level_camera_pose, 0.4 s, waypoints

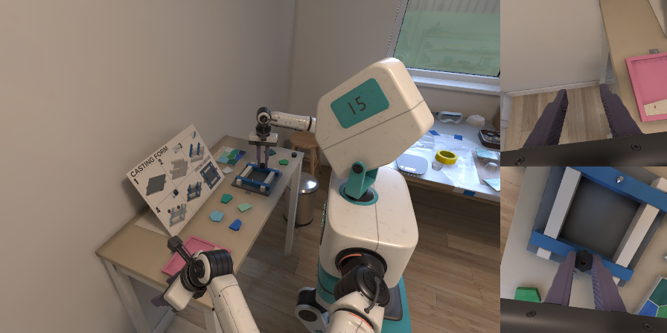R 59 790 1163, 0 100 0, -98 1 18, 24. L -223 687 426, -58 77 27, 41 0 91, 50. Base. Camera 844, 0 57 82, 100 0 0
R515697541500600500402501518024 L444672357442577527541500591050 B500500500

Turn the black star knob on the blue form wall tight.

R515698541500600499445501583000 L444672356442577527541500591050
